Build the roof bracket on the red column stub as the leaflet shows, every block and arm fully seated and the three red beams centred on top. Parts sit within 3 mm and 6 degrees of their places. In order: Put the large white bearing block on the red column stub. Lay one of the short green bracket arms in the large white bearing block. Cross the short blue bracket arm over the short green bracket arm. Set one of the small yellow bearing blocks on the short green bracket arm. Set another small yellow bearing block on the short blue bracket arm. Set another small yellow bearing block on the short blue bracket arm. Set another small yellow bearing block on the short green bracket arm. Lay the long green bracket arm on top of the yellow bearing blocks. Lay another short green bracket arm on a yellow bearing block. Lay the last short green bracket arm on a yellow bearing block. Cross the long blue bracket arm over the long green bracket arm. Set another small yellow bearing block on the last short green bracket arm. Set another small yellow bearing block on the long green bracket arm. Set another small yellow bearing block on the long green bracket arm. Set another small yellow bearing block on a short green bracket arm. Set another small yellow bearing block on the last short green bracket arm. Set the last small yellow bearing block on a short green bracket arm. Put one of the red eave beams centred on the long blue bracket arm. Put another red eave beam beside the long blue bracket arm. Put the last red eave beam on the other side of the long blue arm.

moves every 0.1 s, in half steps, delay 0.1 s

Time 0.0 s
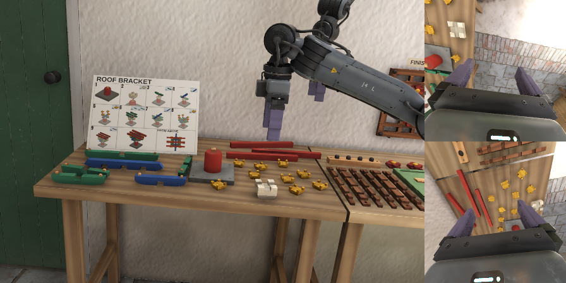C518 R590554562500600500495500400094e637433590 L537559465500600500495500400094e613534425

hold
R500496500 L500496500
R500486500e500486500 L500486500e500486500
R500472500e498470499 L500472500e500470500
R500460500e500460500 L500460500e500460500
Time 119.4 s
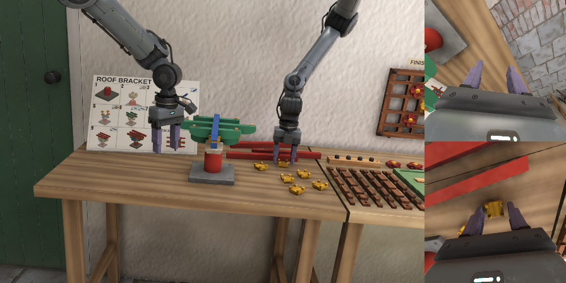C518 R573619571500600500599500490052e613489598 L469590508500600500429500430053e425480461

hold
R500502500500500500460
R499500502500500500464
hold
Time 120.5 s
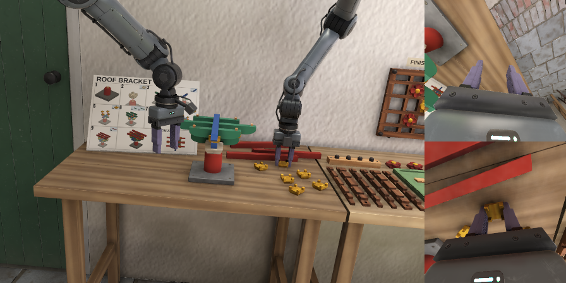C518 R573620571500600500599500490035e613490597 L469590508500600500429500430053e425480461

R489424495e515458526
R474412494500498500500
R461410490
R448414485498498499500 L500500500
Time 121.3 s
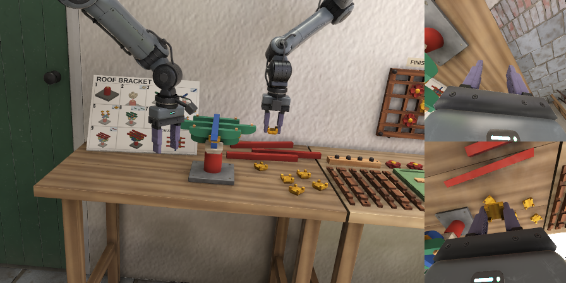C518 R556586567500600500600500492035e608478606 L469590508500600500429500430053e425480461

R417438476
R419440477500498500500
R423448476
R432462480500498500500e416468493
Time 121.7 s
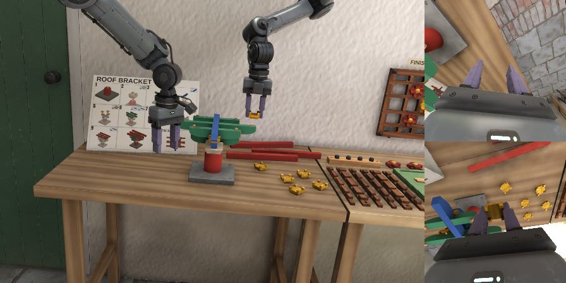C518 R537572562500600500600500494035e589475606 L469590508500600500429500430053e425480461

R442478482e423466492
R461500490500498500500
R479520493
R490524498
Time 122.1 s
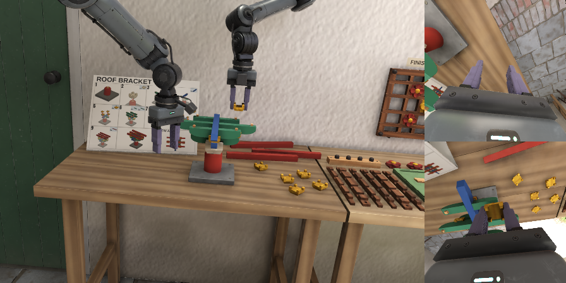C518 R525568558500600500600500495035e575470604 L469590508500600500429500430053e425480461

R496520498
hold
R500502500
R499500502
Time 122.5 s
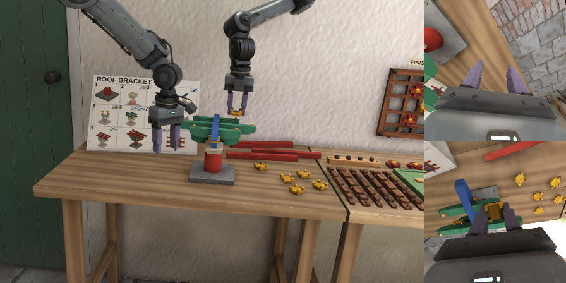C518 R524572558500600500600500495035e574473603 L470590508500600500429500430053e425480461

hold
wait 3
R502502501
R502504501
R502506501
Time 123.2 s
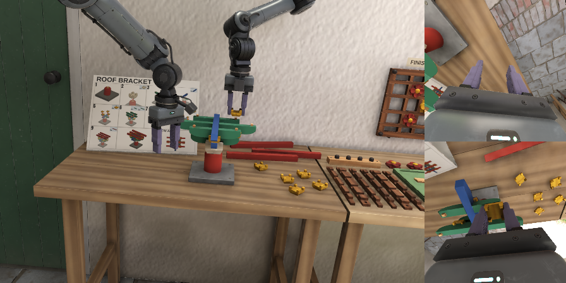C518 R524572558500600500600500495035e574473603 L469590508500600500429500430053e425480461

R500508500
R500508500
R501508498
R501508498
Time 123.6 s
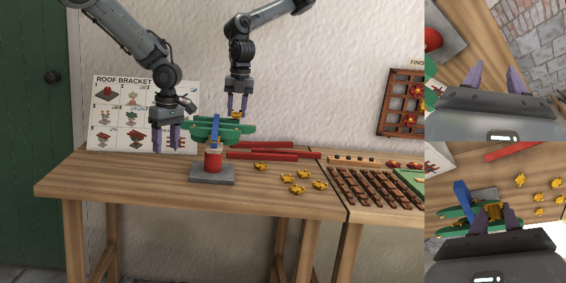C518 R524573558500600500600500495035e574474602 L470590508500600500429500430053e425480461

R500508500
R500506500
R500504500
hold
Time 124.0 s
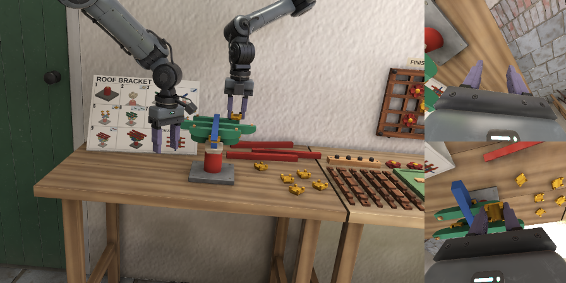C518 R524575558500600500600500495035e574475602 L470590508500600500429500430053e425480461

hold
hold
R500500500501500498517
hold
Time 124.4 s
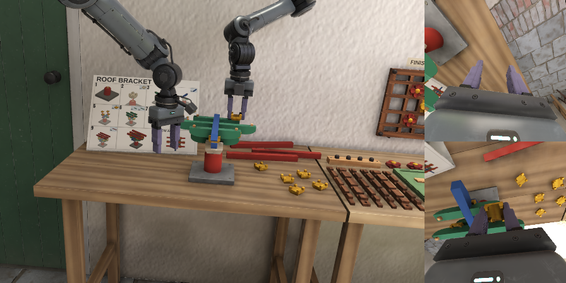C518 R524575558500600500600500495035e574475602 L470590508500600500429500430053e425480461

R500498500500500500500
hold
hold
hold
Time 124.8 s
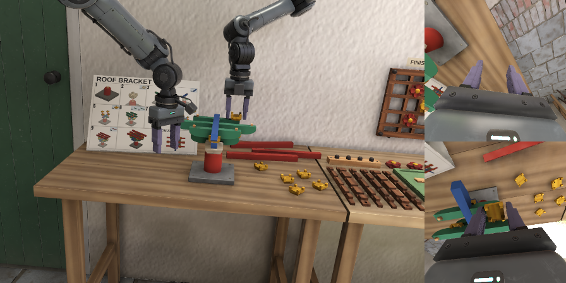C518 R524575558500600500600500495052e574475602 L470590508500600500429500430053e425480461

hold
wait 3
R500488500
R502472501500502500500
R513458499497512501500
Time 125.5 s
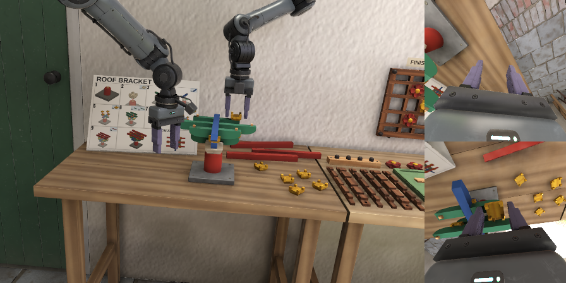C518 R524573558500600500600500495052e574474602 L470590508500600500429500430053e425480461

R530454495496522500500
R554470495496528500500
R573492492496530500500
R586512491494534500500
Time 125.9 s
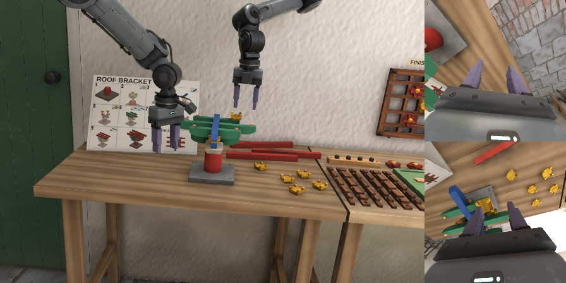C518 R533565557499600497598500478052e581471606 L469590508500600500429500430053e425480461

R588522492493536501500e594512509
R588528492495536502500e601510503
R586532491495536502500e608512496
R586532491494536504500e614508487
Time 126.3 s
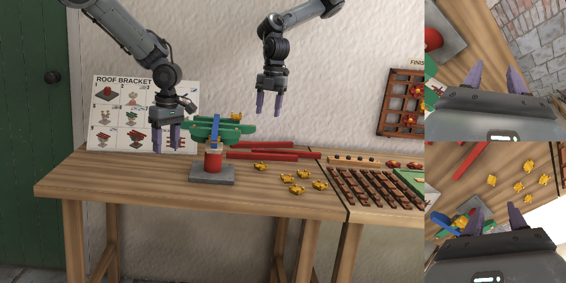C518 R552570555497600494588500452052e602474608 L469590509500600500429500430053e425480461

R586532491496536505500
R586532493496536505500
R584534492494536504500
R582540491496536505500
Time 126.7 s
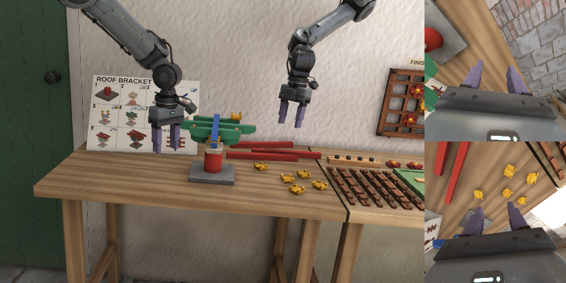C518 R572578552492599491571500429052e628475603 L470590508500600500429500430053e425480461

R577548493498536506500
R566560493498536506500
R548570494498536506500e529512473
R529578493498536506500e501530481
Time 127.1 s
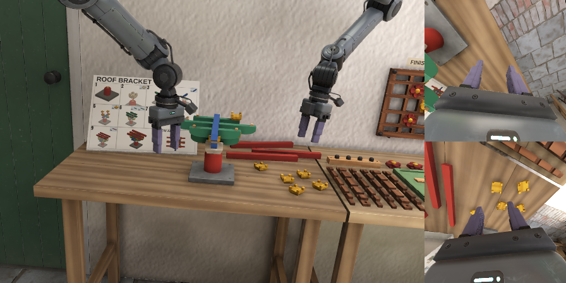C518 R588590550486599492548500412052e647473594 L470590508500600500429500430053e425480461

R510580496498532506500
R498568495498526506500
R493552497500520504500
R494536500501510503500
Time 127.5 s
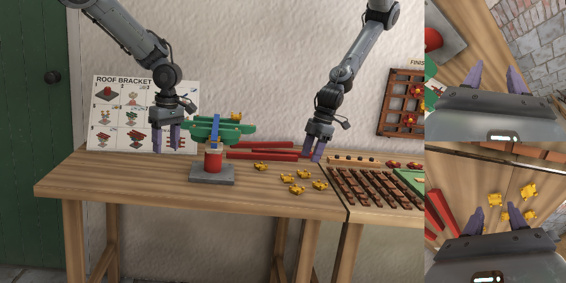C518 R590606549481598494527500404052e645481590 L470590508500600500429500430053e425480461

R494522500
R497510501
hold
hold
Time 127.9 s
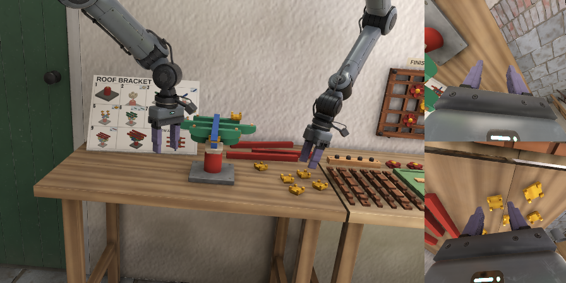C518 R589610549480598495525500403052e643486588 L470590508500600500429500430053e425480461

R500500500
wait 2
R498512499
R494526498
R489536495
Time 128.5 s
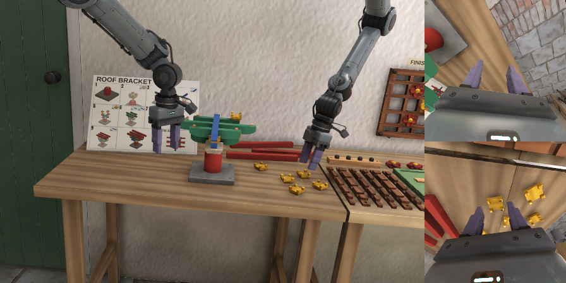C518 R589612549480598495525500403052e642486588 L470590508500600500429500430053e425480461

R489540495500500500460
R493532497500500500460e476522496
R496520500500500500460
R499510502
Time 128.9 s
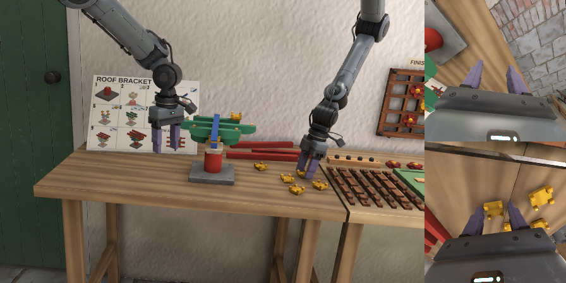C518 R587620548480598495525500403052e637492586 L470590508500600500429500430053e425481461

R500502500498500499460
R500500500500500500464
hold
hold
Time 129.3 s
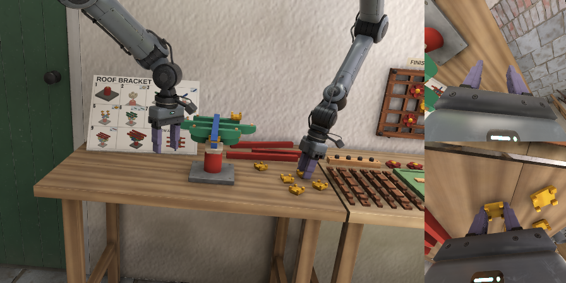C518 R586621549480598495525500403035e636493586 L469590508500600500429500430053e425481461

hold
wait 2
R502488501
R502472501
R489452500500504500500
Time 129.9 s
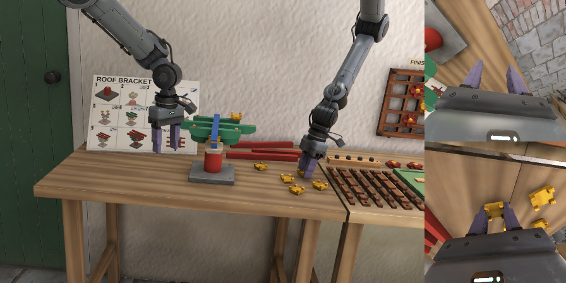C518 R587619548480598495525500403035e637492586 L469590508500600500429500430053e425481461

R469436496500508500500
R449428492498510499500
R435424490500512500500e489486517
R428424489500512500500
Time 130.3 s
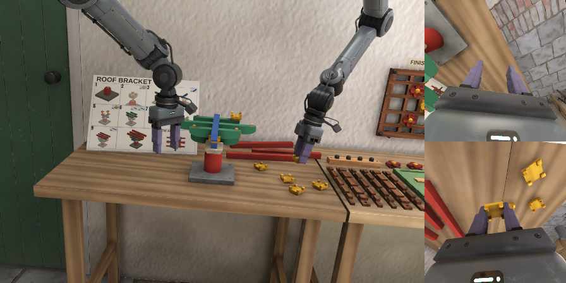C518 R578604548480598496519500402035e640487589 L470590508500600500429500430053e425481461

R425426488500512500500
R426426486500512500500
R426426486500512500500
R425428488500512500500e439520511
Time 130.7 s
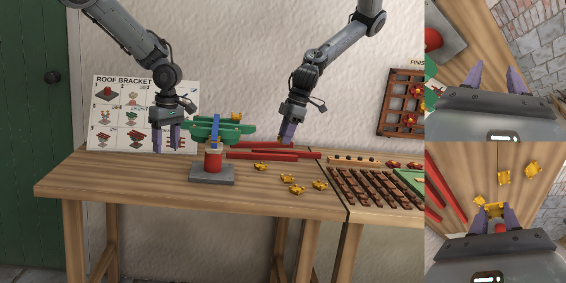C518 R562587545479598498509500400035e635487592 L470590508500600500429500430053e425480461

R425430488498510499500e422526511
R428434489500510500500e412528502
R435442490501510498500e403528498
R442454489501510498500e404522496
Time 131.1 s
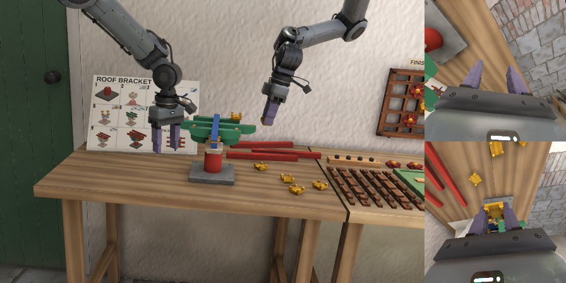C518 R546572542479598500501500400035e620492594 L469590508500600500429500430053e425480461

R449472492501508498500e412508502
R466498492499506497500e438494509
R482520497e472496504
R492524499e498504499
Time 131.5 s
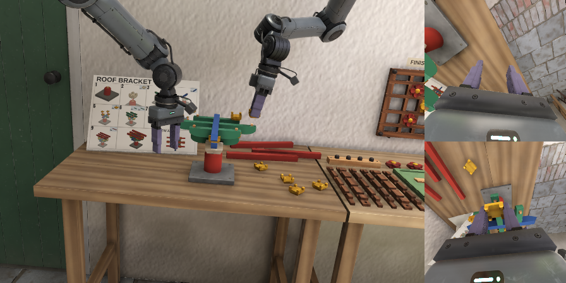C518 R536568541480598501496500400035e602494595 L469590508500600500429500430053e425480461

R498518499
R500508500
hold
hold
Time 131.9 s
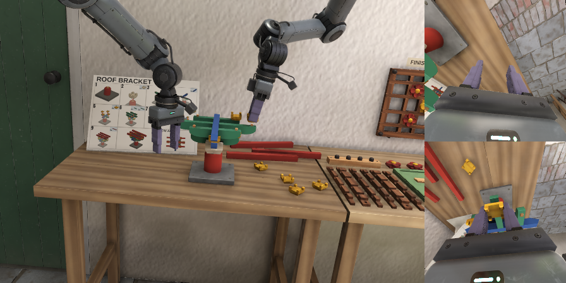C518 R535571541480598501496500400035e602495594 L470590508500600500429500430053e425480461

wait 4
R500502500
R501506498501500503500
R501508498
R502508501
R500508500
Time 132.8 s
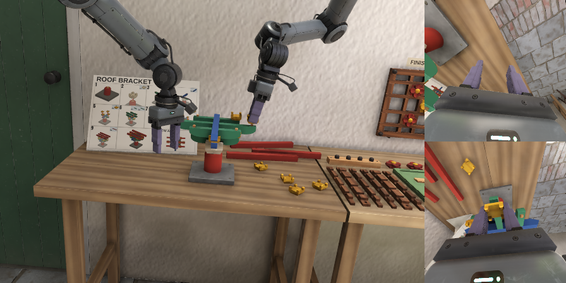C518 R535572540479598501496500400035e603495594 L470590508500600500429500430053e425480461

R500508500
R500508500
R500508500
R500506500
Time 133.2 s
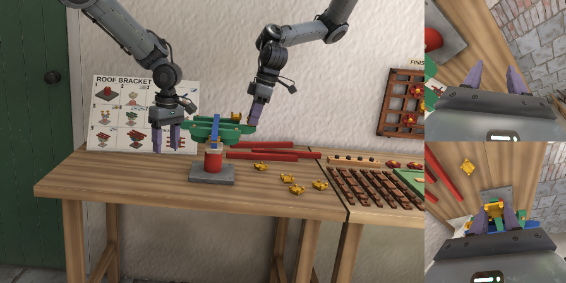C518 R535574541479598501496500400035e604495594 L470590508500600500429500430053e425480461

hold
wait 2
R500500500500500500517
hold
hold
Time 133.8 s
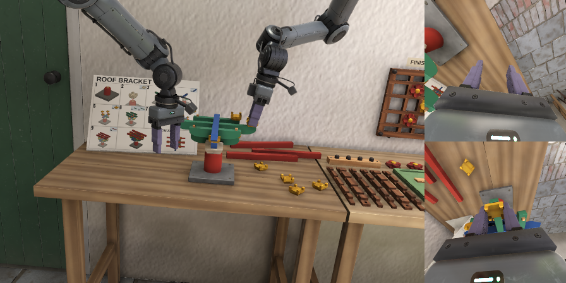C518 R535575541479598501496500400035e604495593 L470590508500600500429500430053e425480461

hold
hold
hold
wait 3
Le510514482
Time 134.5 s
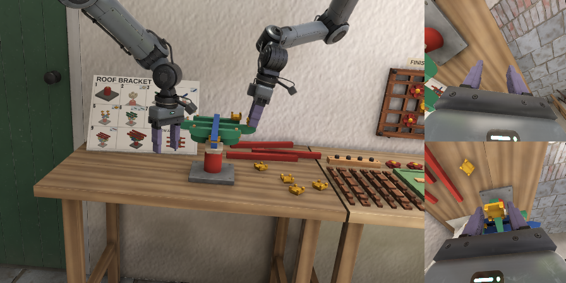C518 R535575541479598501496500400052e604495593 L470590508500600500429500430053e425480461

Le518524468
Le521528465
Le523528466
Le525528467
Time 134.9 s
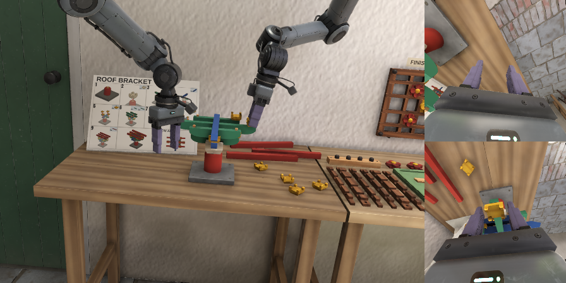C518 R535575541479598501496500400052e604495593 L470590508500600500429500430053e428485456

Le527526468
Le529528471
Le531528472
Le533528473
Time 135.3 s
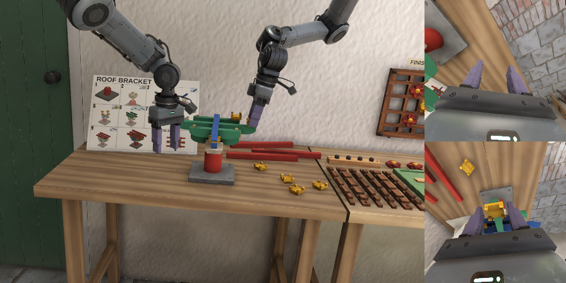C518 R535575541479598501496500400052e604495594 L470590508500600500429500430053e433491448

Le536530472
Le539530473
R500500500 L502500501e543530475
Le547530476
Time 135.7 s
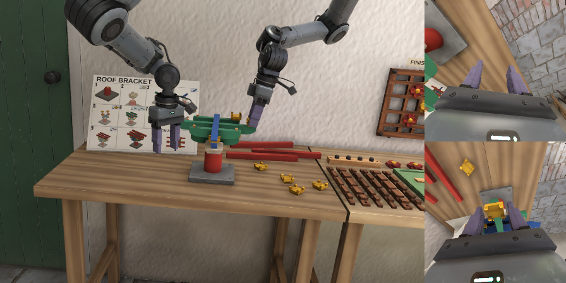C518 R535575541479598501496500400052e604495594 L469590508500600500429500430053e441497442

Le548532479
Le552530480
R500490500 L508498497500504500500
R502478501500502500500 L518494493500508500500
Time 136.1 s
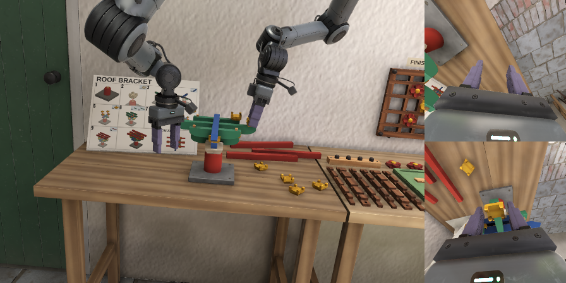C518 R536574541479598501496500400052e604495593 L470590508501600500429500430053e452504437

R510470508501508498500 L534488486501516503500
R523468516500514496500e495482517 L558480476503526503500
R545476532498522495500e512462529 L573476472503532503500
R565486547499530493500e547462528 L575474471504534502500
